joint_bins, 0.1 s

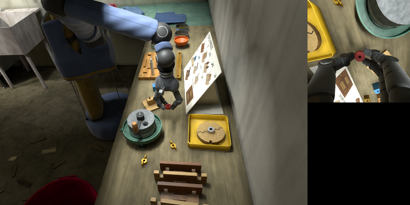R joints 11 131 -37 98 -62 36 -54, 411 -888 93, 1 0 -100, -81 59 -1, 20, tips 0 -22 176, 15 21 178, -15 21 178. Torso joints 443. Base. Camera 258 -1622 796, 8 74 -67, 98 -19 -9

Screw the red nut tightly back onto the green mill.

129 133 124 126 128 134 114 9 128 128 128 128 128 128 128 128 128 128 128 128 128
